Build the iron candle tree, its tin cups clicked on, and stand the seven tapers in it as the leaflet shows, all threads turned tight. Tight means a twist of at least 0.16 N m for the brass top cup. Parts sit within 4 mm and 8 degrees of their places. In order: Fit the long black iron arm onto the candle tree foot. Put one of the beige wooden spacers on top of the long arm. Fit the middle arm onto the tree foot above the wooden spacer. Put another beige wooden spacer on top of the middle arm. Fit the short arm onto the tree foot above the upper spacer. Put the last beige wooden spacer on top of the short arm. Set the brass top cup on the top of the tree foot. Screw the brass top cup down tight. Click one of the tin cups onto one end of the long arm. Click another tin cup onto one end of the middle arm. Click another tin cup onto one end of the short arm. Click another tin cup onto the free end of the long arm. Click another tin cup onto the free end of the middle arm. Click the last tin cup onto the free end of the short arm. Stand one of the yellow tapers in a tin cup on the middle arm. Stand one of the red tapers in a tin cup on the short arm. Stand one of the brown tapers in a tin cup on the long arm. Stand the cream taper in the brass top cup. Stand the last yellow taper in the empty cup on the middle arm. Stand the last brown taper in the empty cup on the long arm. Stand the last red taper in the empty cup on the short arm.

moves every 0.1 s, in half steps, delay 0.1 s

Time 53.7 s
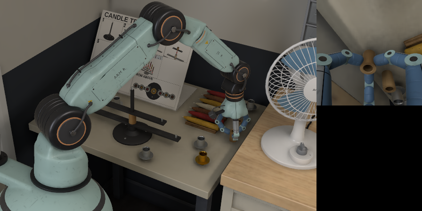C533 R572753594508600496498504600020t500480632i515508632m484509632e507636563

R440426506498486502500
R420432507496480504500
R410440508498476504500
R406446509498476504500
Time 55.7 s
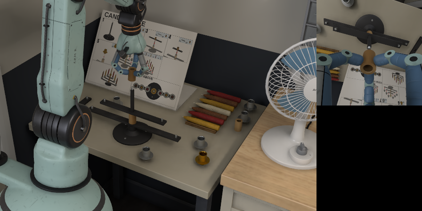C533 R484699601500600500428500569020t500480632i515508632m484509632e451595531

hold
R500502500
R500518502502500496500
R500534502501500492500
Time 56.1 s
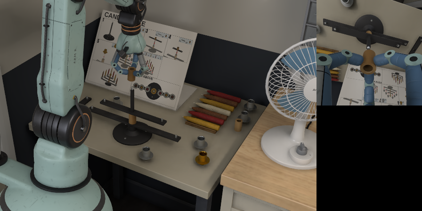C533 R484699601500600500428500570020t500480632i515508632m484509632e451595532

R500534502501500492500m505496497
R500528502501500494500
R500526500
R502524500
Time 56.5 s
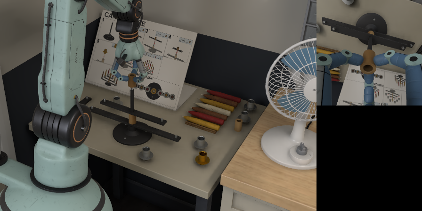C533 R484706601505600501428503569020t500480632i515508632m484509632e452596534

R502522500
R500520500
hold
R500504500
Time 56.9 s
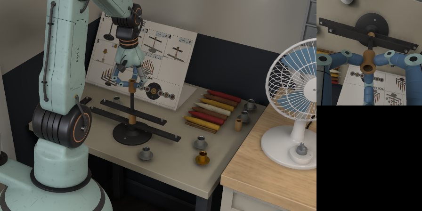C533 R484711601505600501428503570020t500480632i515508632m484508632e453597536

hold
hold
R500522500
R500544500
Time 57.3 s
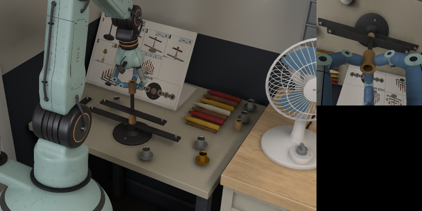C533 R484712601505600501428503569020t500480632i515508632m484508632e453597537

R500554502
R500556500
R500552500
R500546500
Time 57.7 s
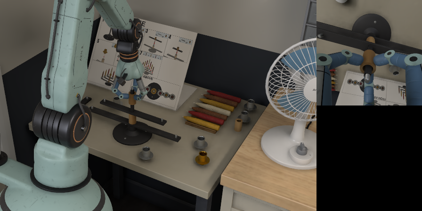C533 R484724601505600501428503569020t500480632i515508632m484508632e456599544

R500534500
R500526500
hold
R500504500
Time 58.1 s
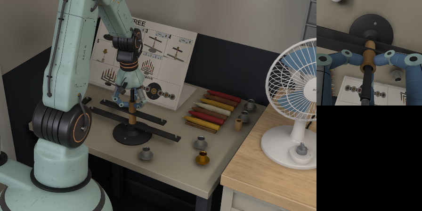C533 R484731601505600501428503570020t500480632i515508632m484508631e459601549

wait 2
Rt500503498i495497497m504498498
Rt500501499i498499499m502499499
Rt500499500i501501500m499500500
Rt500497500i503502500m497501500
Rt500495500i504503500m496502500
Rt500487502i513507500m489507500
Rt500490501i510506501m491506501
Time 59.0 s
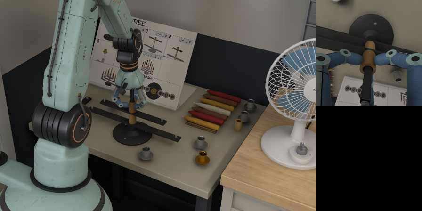C533 R484731601505600501428503570026t500477632i517510632m481509632e459601550

Rt500494501
R500494500
R498472500
R492452497m500501500
